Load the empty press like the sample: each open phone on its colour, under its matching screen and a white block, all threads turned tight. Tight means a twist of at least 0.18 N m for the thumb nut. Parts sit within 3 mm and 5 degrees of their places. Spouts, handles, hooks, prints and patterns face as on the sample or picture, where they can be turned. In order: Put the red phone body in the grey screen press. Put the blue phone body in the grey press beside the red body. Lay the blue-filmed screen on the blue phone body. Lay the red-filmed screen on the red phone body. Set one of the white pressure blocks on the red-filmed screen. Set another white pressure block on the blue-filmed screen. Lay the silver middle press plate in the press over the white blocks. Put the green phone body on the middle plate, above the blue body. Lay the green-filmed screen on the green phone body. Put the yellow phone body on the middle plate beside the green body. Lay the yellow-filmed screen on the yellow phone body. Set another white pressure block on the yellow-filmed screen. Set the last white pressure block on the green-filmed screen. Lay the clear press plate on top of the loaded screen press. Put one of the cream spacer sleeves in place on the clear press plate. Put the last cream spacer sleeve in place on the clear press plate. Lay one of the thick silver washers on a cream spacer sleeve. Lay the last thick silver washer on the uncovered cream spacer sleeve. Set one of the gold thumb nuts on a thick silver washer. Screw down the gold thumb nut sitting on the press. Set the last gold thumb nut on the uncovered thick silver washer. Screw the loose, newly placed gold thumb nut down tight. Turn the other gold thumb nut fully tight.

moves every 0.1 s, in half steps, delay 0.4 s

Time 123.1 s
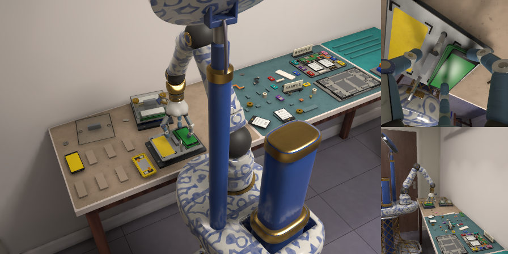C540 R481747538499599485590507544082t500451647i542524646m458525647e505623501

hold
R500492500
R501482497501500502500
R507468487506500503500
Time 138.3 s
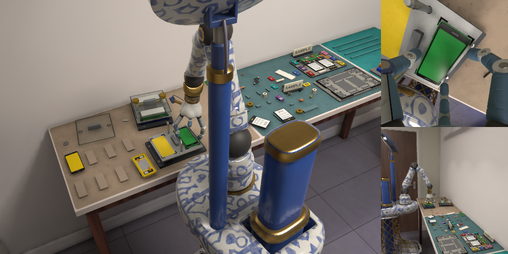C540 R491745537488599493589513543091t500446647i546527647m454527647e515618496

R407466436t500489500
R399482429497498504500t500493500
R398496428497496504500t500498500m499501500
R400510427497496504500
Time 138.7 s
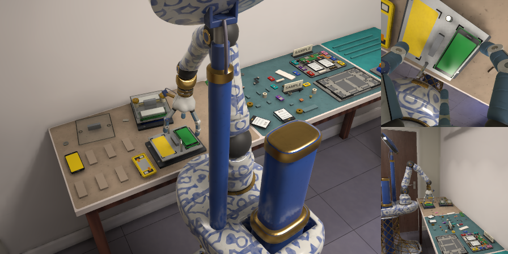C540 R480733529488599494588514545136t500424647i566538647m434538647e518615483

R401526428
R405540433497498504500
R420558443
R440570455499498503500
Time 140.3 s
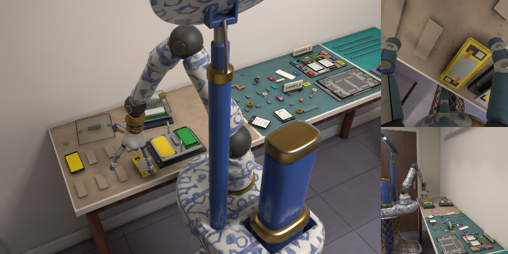C540 R439751500485599491586517548142t500418647i571541647m429541647e493623490

hold
R500502500
R500500500
hold
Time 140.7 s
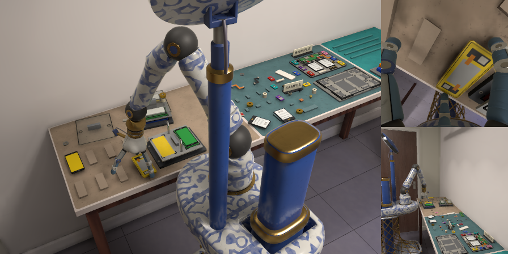C540 R439756500486599491586517548142t500418647i571541647m429541647e490626492

Ri498499499m501500499
hold
Ri498499499m501499499
Ri495497500m504498500
Rm505497500
hold
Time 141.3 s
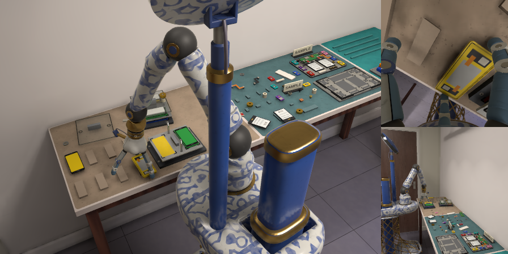C540 R439756500485599491586517548142t500418647i569540647m430541647e490626492

Ri496499501m506496501
Ri495499501m509496501
Ri493499502m511496502
Ri491499502m512497502
Ri488499503m512499503
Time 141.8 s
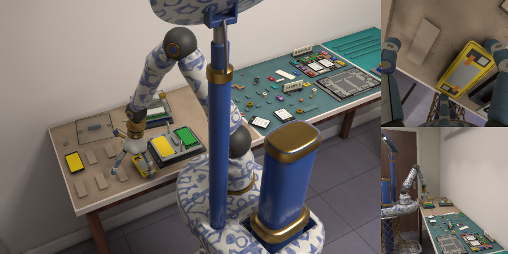C540 R439756500485599491586517548142t500418647i567537646m433538646e490626492

Ri485498503m512500503
hold
R500498500
R500494500
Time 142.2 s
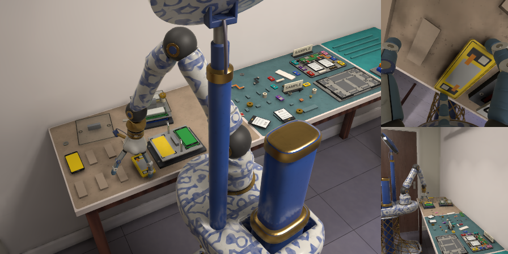C540 R439756500485599491586517548140t500418647i567538646m435536646e490626492

R500486500
R501470502
R505454504
R516440517
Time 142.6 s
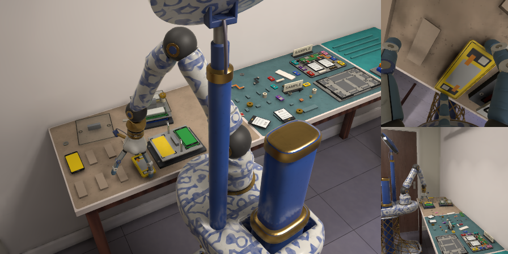C540 R439756500485599491586517548140t500418647i566538646m434537646e490625492

R529434532498502501500
R548446552498504501500
R561468567500504500500
R559496568502504499500
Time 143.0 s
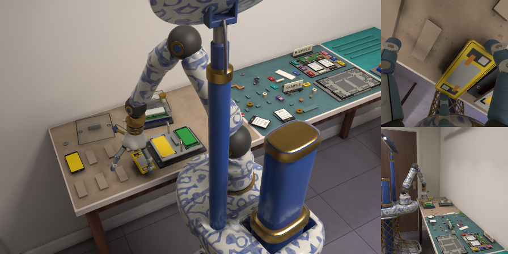C540 R440748501485599492586517548140t500418647i566538646m434537646e497621488

R552518559501504497500
R534526538
R518524520500502500500e498508526
R506514506
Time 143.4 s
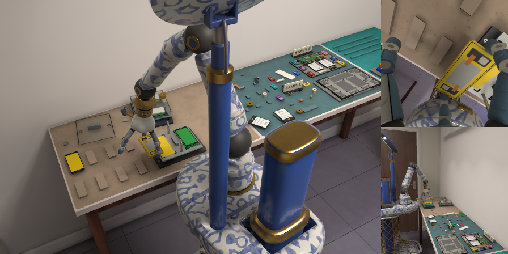C540 R451739513484598492587518546140t500418647i566538646m434537646e507618488

hold
R499500498
hold
R500502500
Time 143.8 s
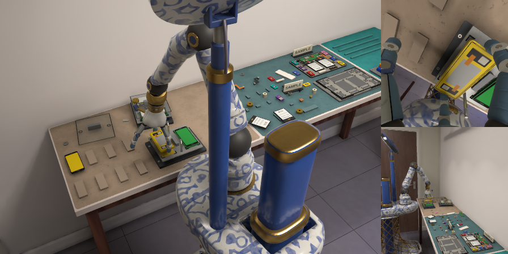C540 R457744520484598492588518544140t500418647i566538646m434538646e507619493

R502510499501498497500
R503518496503498496500
R501520497
R502516499502500499500
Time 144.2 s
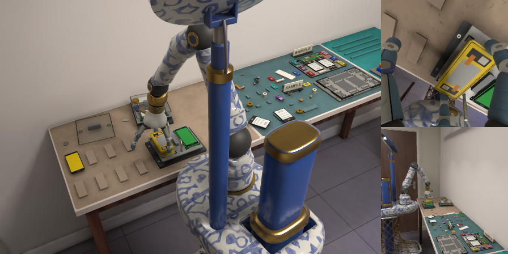C540 R457744520484598492588518544140t500418647i566538646m434538646e506619493

hold
R500502500
hold
hold
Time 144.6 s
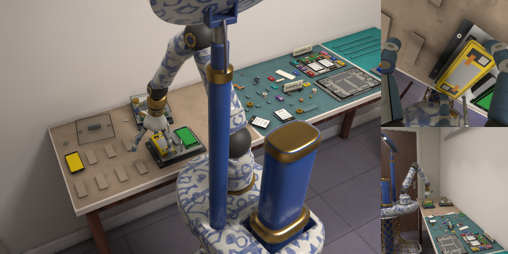C540 R457748520486599493588516545140t500418647i566538646m434538646e504621495

R502500499i499500500m501500500
hold
R500500500i501500500m500501500
Ri500501500m500501500
R500494500i501501500m499501500
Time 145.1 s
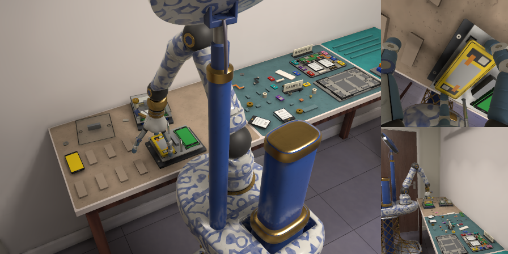C540 R457749520486599493588515545140t500418647i566538646m434538646e504621495

R500486500i501501501m498501501
R500484500
R500486500i502501501m498501501
R500490500i502502500m498501500
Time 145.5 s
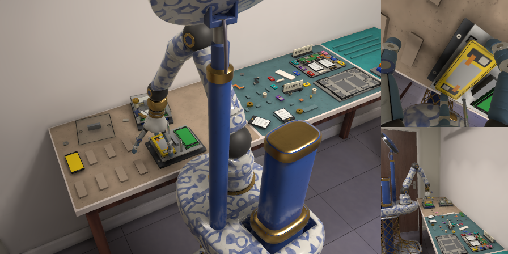C540 R457749520486599493588515545142t500418647i568539646m433539646e504621495

hold
hold
hold
R496486500500494500500t500506500i494496501m506497501
